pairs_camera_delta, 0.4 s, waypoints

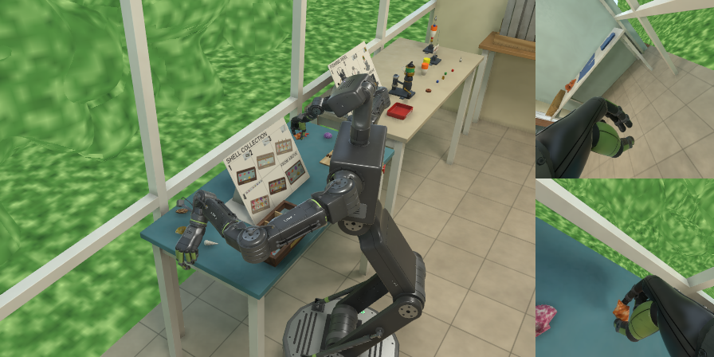R 147 -208 2623, 0 82 57, -70 -41 58, 14, tips 15 26 124, 15 67 125, 6 44 66, -10 41 59, -21 40 53. L -268 288 1838, 8 88 46, 56 -42 71, 13, tips 15 -33 125, 24 -61 126, 6 -61 126, -10 -41 66, -22 -39 59. Base. Camera 1398, 0 -82 -57

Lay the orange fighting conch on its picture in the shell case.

R: position x=+70 y=-2 z=-61 rotation rx=-0.8 ry=-17.2 rz=-12.1 grip=-14 thumb thumb_x=+0 thumb_y=+7 thumb_z=-2 index index_x=+1 index_y=-7 index_z=-2 middle middle_x=+0 middle_y=+1 middle_z=-1 ring ring_x=+0 ring_y=+1 ring_z=-1 little little_x=+0 little_y=+0 little_z=+0 | L: position x=+0 y=+0 z=+0 thumb thumb_x=+0 thumb_y=+1 thumb_z=+0 index index_x=+0 index_y=+0 index_z=+0 middle middle_x=+0 middle_y=-1 middle_z=+0 ring ring_x=+0 ring_y=+0 ring_z=+0 little little_x=+0 little_y=+0 little_z=+0 | base forward=+0 left=+0 turn_left=+0.0
